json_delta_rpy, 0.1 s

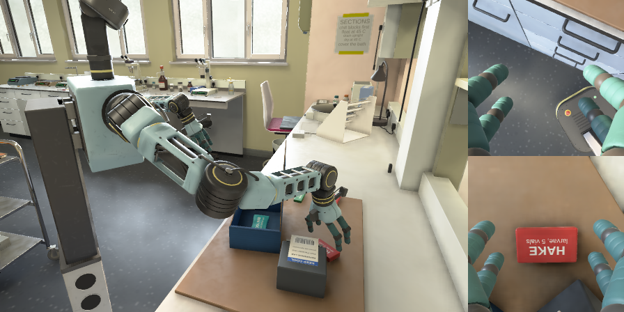R 539 -460 72, 29 0 -96, 1 -100 0, 93, tips 19 -56 132, 19 53 132, -19 53 132, -19 -54 133. L 441 146 187, 41 -24 -88, -51 -86 0, 69, tips 19 43 131, 19 -43 131, -19 -43 131, -19 43 131. Base. Camera -81 -930 608, 49 79 -36, 85 -53 -1

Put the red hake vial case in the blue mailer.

{"right": {"position": {"x": 1.2, "y": 0.1, "z": -8.1}, "grip": 0.78, "index": {"index_x": 0.0, "index_y": -1.0, "index_z": 0.3}}, "left": {"grip": 0.63}}
